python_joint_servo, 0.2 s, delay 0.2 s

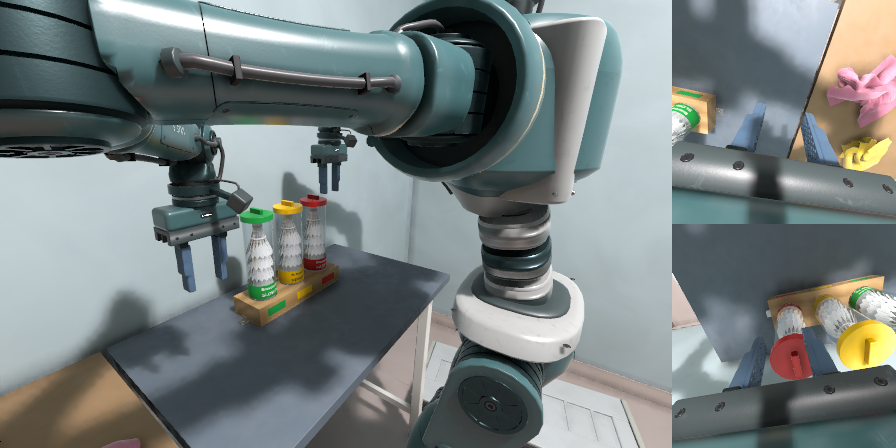R joints 84 30 -78 97 -95 99 -116, 467 -104 309, 1 1 -100, -4 100 1, 44. L joints 92 78 -102 121 -96 81 -136, 361 343 239, 0 1 -100, -2 100 1, 44. Torso joints 482. Base. Camera -77 565 461, 59 -76 -29, -79 -61 0
right.servo_j([1.461, 0.525, -1.367, 1.693, -1.653, 1.720, -2.027])
right.gripper.move(0.044)
left.servo_j([1.603, 1.370, -1.782, 2.117, -1.671, 1.419, -2.367])
left.gripper.move(0.044)
torso.move(0.482)
base.move(0.000, 0.000, 0.000)

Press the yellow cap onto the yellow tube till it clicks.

right.servo_j([1.390, 0.825, -1.357, 1.936, -1.659, 1.684, -2.086])
left.servo_j([1.603, 1.370, -1.782, 2.118, -1.672, 1.420, -2.366])
